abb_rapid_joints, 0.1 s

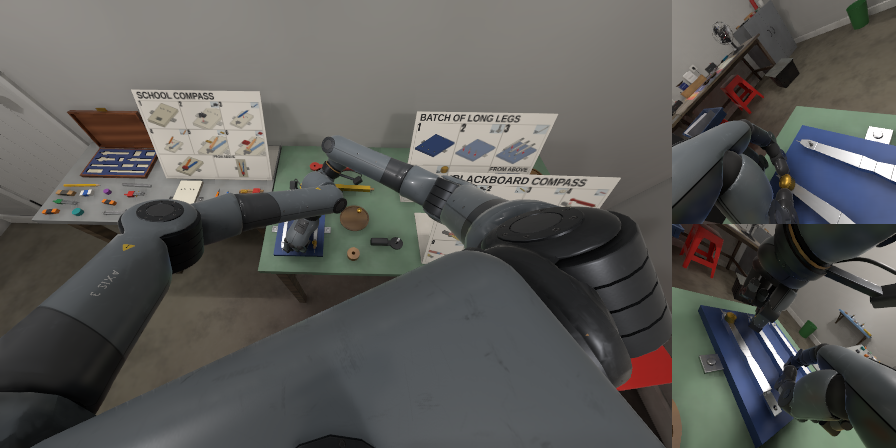R joints 33 34 -38 70 93 -71 -83, 542 -135 21, -2 14 -99, -14 98 14, 0, tips 35 77 94, 30 111 121, 6 40 65, -13 38 59. L joints 70 2 -98 66 92 -96 -156, 422 -36 22, 0 0 -100, 56 -83 0, 6, tips 17 -31 108, 25 -60 109, 6 -45 64, -14 -43 57. Torso joints 739. Base. Head -24 61. Camera 109 -26 695, 44 -19 -88, -40 -92 0
T_ROB_R: MoveAbsJ [33.1,33.9,-38.4,70.3,92.7,-71.0,-83.0], vmax, fine, tool0;
T_ROB_R: g_MoveTo 0.0;
T_ROB_R: Set_thumb [35.0,77.2,94.1];
T_ROB_R: Set_index [29.6,110.5,120.6];
T_ROB_R: Set_middle [5.6,40.2,64.9];
T_ROB_R: Set_ring [-13.0,37.8,59.5];
T_ROB_L: MoveAbsJ [70.3,2.1,-97.9,65.6,91.8,-96.5,-156.0], vmax, fine, tool0;
T_ROB_L: g_MoveTo 5.6;
T_ROB_L: Set_thumb [17.5,-30.5,107.5];
T_ROB_L: Set_index [25.1,-60.0,109.1];
T_ROB_L: Set_middle [5.6,-45.2,63.6];
T_ROB_L: Set_ring [-13.6,-42.9,56.6];
Set_torso [739.1];
Set_base [0.0,0.0,0.0];
Set_head [-23.7,61.5];

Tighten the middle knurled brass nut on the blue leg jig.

T_ROB_R: MoveAbsJ [33.1,33.9,-38.7,70.4,92.3,-70.8,-82.8], vmax, fine, tool0;
T_ROB_R: Set_thumb [35.0,77.0,94.3];
T_ROB_R: Set_index [29.6,107.5,121.6];
T_ROB_R: Set_middle [5.6,39.6,65.0];
T_ROB_R: Set_ring [-12.8,37.8,59.4];
T_ROB_L: MoveAbsJ [70.3,2.1,-97.9,65.5,91.8,-96.5,-156.1], vmax, fine, tool0;
T_ROB_L: g_MoveTo 9.3;
T_ROB_L: Set_thumb [17.4,-28.1,107.6];
T_ROB_L: Set_index [25.1,-62.3,109.1];
T_ROB_L: Set_middle [5.6,-45.2,63.5];
T_ROB_L: Set_ring [-13.4,-42.2,56.8];
Set_base [0.1,0.0,0.0];
